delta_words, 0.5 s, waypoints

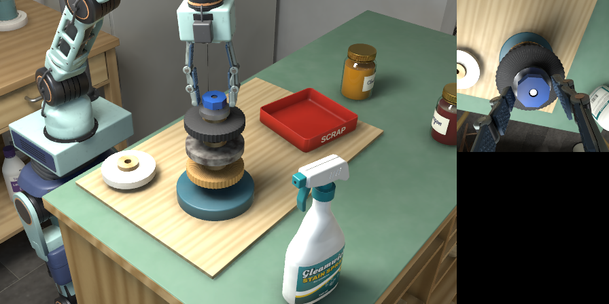R -26 575 968, 7 100 -5, 98 -8 -16, 61. Base. Camera 842, 0 59 80, 100 0 0

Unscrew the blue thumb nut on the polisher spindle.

R down 1 tipaway 4 cw 62 tipright 3 B500500500
